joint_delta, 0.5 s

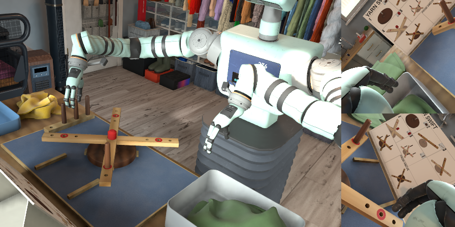R joints 32 72 -8 92 108 -83 7, 527 -414 178, 0 -1 -100, 86 50 -1, 37, tips 13 15 104, 17 64 106, 3 64 106. L joints 83 50 -65 138 99 -127 144, 394 76 204, 0 -1 -100, -100 1 0, 81, tips 13 10 103, 18 -89 104, 3 -90 105. Torso joints 236. Base. Camera 1075 446 678, -69 -56 -46, -66 74 9

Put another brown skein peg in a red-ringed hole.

R457496570282645417191500t500500500i500500500 L500501500500500500500500 B500500500
